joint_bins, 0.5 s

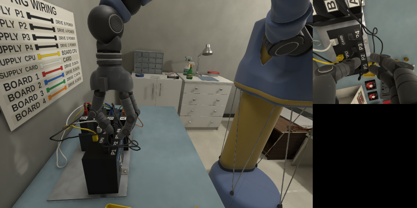R joints 137 38 114 86 41 37 61, 444 -978 994, 9 5 -99, 22 97 7, 19, tips 0 -21 176, 15 20 178, -15 20 178. Torso joints 684. Base. Camera 787 -902 1231, -91 9 -41, 7 100 7

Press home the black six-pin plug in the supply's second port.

126 129 129 127 128 127 128 34 128 127 128 128 128 128 128 128 128 128 128 128 128
